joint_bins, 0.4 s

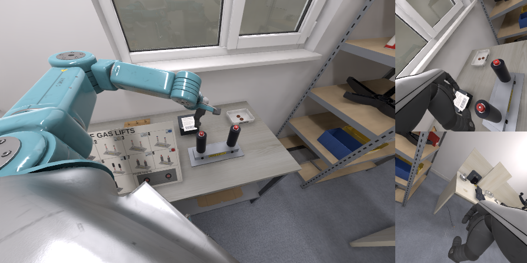R joints 94 58 -89 107 -126 104 -70, 503 -379 281, 0 0 -100, 41 -91 0, 22, tips 16 21 106, 17 72 108, 6 44 74. L joints 97 62 -96 131 50 -86 91, 453 267 268, 0 0 -100, -94 -33 0, 32, tips 15 -14 108, 16 -79 109, 6 -44 74. Torso joints 334. Base. Head 36 48. Camera 123 46 639, 54 39 -74, 59 -81 0

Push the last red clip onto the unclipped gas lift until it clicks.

128 128 128 128 128 128 128 59 128 128 128 128 128 128 128 128 128 129 128 129 128 129 127 127 86 128 128 128 128 128 128 128 128 128 128 128 128 128 128 128
